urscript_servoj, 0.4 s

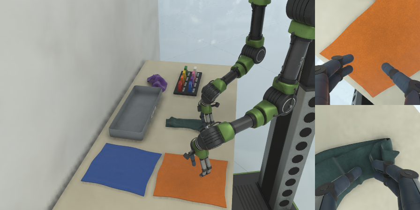R joints -31 -10 86 -26 -83 -70, 337 -85 38, -6 22 -97, -28 93 23, 20, tips 0 -20 145, 12 18 146, -12 18 146. L joints 22 2 85 -140 86 -90, 474 303 117, 0 0 -100, 41 -91 0, 52, tips 0 35 145, 12 -34 147, -12 -34 147. Torso joints 828. Base. Camera 718 1218 1080, -7 -83 -55, -99 11 -4
servoj([-0.5485, -0.1781, 1.4965, -0.4565, -1.4569, -1.2294]) # right
rq_move(214) # right
set_thumb([0.000, -0.020, 0.145]) # right
set_index([0.012, 0.018, 0.146]) # right
set_middle([-0.012, 0.018, 0.146]) # right
servoj([0.3820, 0.0372, 1.4807, -2.4418, 1.5028, -1.5735]) # left
rq_move(150) # left
set_thumb([0.000, 0.035, 0.145]) # left
set_index([0.012, -0.034, 0.147]) # left
set_middle([-0.012, -0.034, 0.147]) # left
set_torso([0.828])
set_base([0.000, 0.000, 0.0000])

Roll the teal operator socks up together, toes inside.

servoj([-0.5758, -0.1713, 1.4836, -0.5033, -1.4819, -1.1966]) # right
set_thumb([0.000, -0.020, 0.146]) # right
rq_move(151) # left
set_thumb([0.000, 0.036, 0.145]) # left
set_middle([-0.012, -0.033, 0.147]) # left
set_base([0.000, 0.000, -0.0001])
